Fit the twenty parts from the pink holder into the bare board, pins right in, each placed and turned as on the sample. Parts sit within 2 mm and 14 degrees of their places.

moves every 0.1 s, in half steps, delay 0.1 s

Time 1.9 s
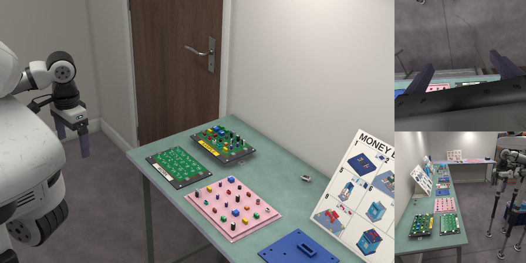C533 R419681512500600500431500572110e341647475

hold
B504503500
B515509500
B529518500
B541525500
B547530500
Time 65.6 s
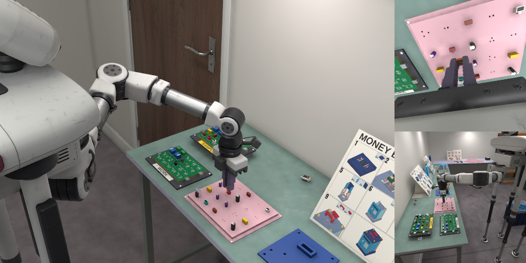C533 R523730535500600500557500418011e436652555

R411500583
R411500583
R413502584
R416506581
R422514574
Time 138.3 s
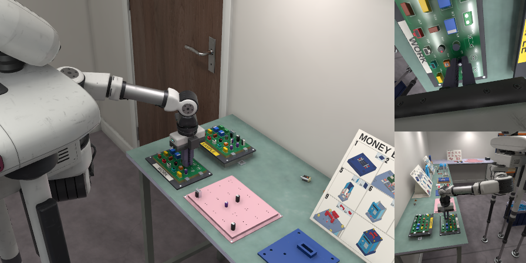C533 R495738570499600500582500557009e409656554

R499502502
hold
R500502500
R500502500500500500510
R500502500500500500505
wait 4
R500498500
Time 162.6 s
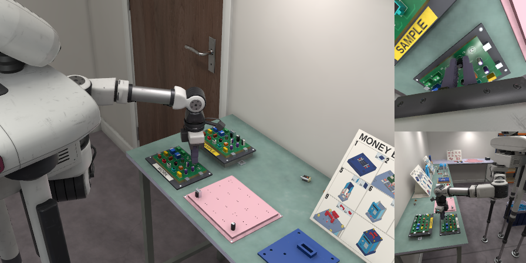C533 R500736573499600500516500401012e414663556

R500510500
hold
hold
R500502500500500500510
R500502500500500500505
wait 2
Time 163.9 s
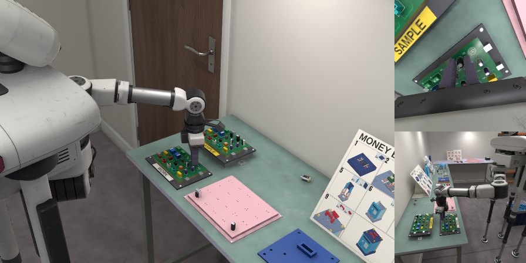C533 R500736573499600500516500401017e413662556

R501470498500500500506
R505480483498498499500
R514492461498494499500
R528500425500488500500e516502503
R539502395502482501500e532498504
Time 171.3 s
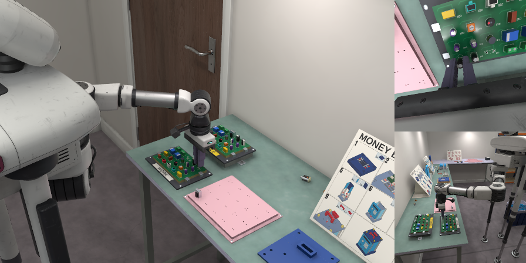C533 R504736567499600500444499583012e416668557

R500510500
R500510500
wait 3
R500502500500500500510
R500502500500500500505
hold
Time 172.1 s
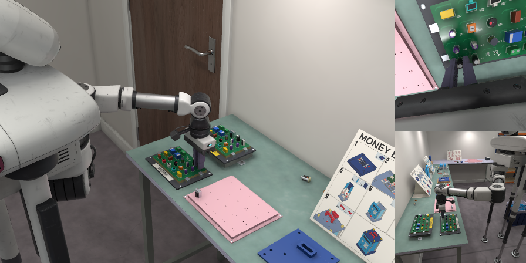C533 R504738567499600501444499583012e416669557

hold
hold
hold
R500494500
R500484500
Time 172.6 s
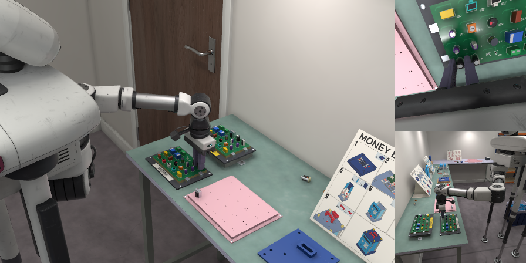C533 R504738567499600501444499583017e416669557

R500474500
R501468498
R498474485500500500513
R499488462
R498498434
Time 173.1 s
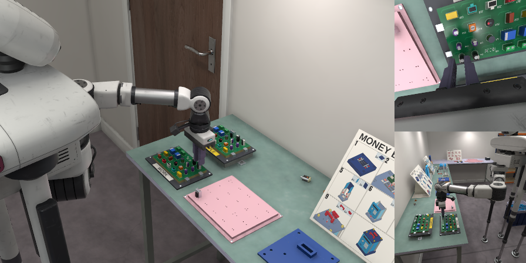C533 R504732564499600501444499583017e415666556

R498500407
R496500392
R497500390
R498502405
R498502426e512504502
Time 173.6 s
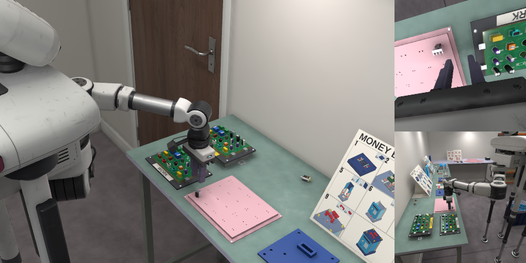C533 R504732539500600501444499583030e416664556

R499502449e512508502
R501502471
hold
R499502497
R500500500
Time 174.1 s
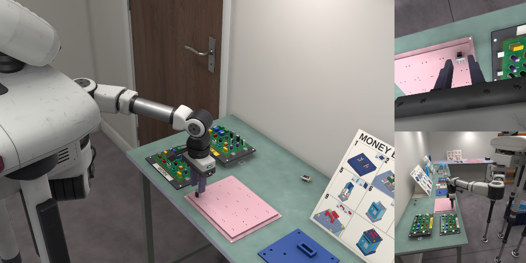C533 R504732532500600501444499583030e418665557

hold
hold
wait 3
R500518500500498500500
R500534500
R500534500
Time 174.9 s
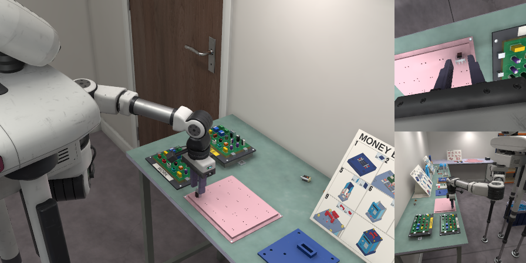C533 R504735532500600501443499582030e418667557

R498522499
R500510500
hold
hold
R500500500500500500470
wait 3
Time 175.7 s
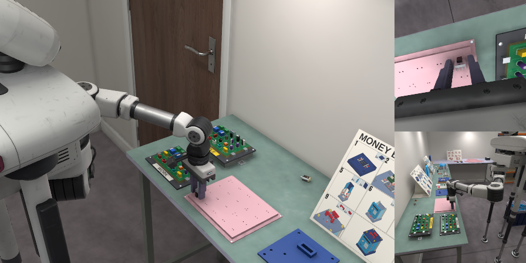C533 R504738532500600501443499582030e418668557

hold
hold
hold
hold
R500490500
R499478502
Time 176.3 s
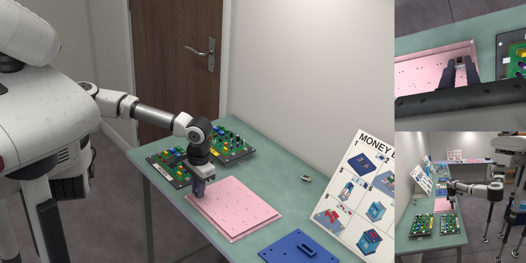C533 R504738532500600501443499582019e418668557

R497464516
R492458537
R488464572
R485478602
R481492622
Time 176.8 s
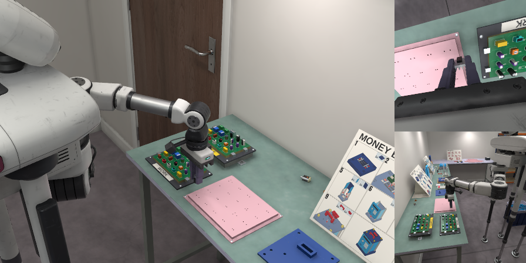C533 R502729545499600500443499582019e413664556

R479498628500500500500
R480498624
R481500614
R486508592
R489516568
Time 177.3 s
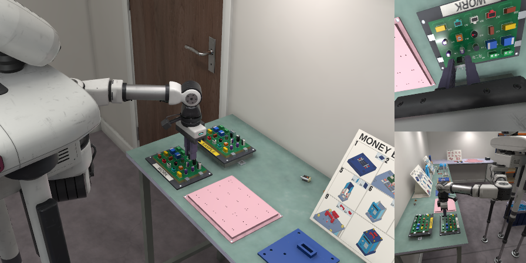C533 R496730575499600499443500582019e409665555

R494520540
R497520522
R500516508
R499510502
hold
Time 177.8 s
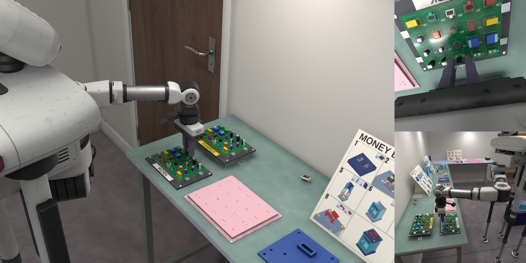C533 R495734580499600500443499582019e410667556

R500502500
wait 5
R501506498
R501512498
R500514500
R500512500
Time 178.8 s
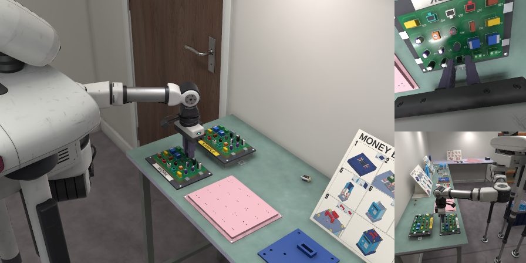C533 R496736580499600500443499582019e410668556

R500510500
R500510500
hold
hold
hold
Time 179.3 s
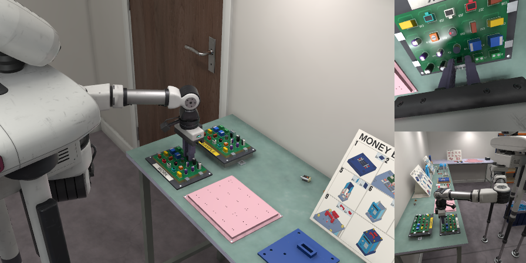C533 R496738580499600500443499582019e410669556

R500502500500500500510
R500502500500500500504
hold
hold
hold
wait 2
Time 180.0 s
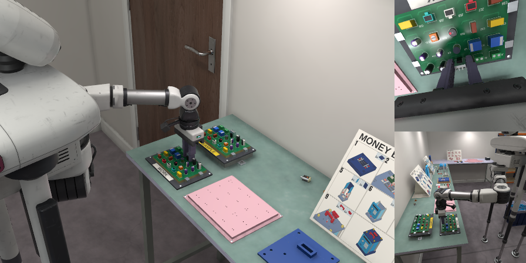C533 R496738580499600500443499582023e410669556

hold
R500494500
R500484500
R500472500
R500460500
R489448495500502500540
R467438485500502500540
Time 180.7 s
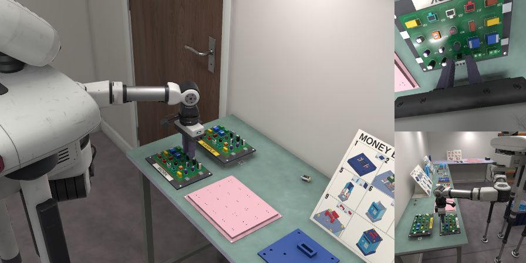C533 R496731580499600500443499582023e409665555

R448426478500500500540
R436416471500500500540
R443430474500500500540e444470478
R462464482500500500540
R484492491497500501540
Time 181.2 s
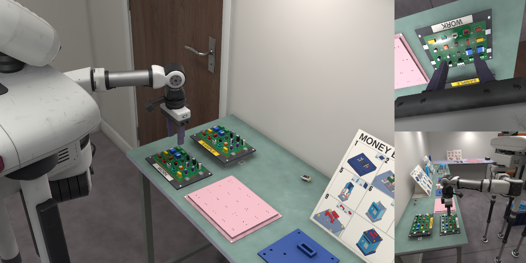C533 R483713574500600501443499582063e395657551

R495502496497500501540
R498500499500500500537
R500500500500500500500
hold
hold
